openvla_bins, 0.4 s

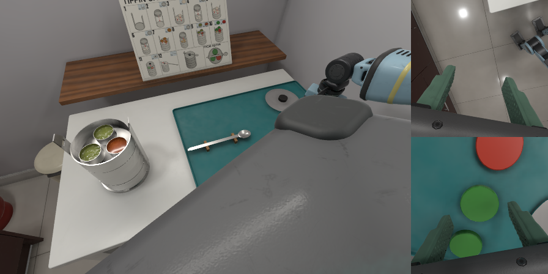R 393 -71 681, 0 60 80, -75 -53 39, 72. L -431 211 156, 0 59 81, 99 12 -9, 62. Base. Head -39 54. Camera 569, 0 -59 -81

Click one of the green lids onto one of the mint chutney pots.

128 144 150 129 128 128 168 128 128 128 128 128 128 145 128 128 128 128 128
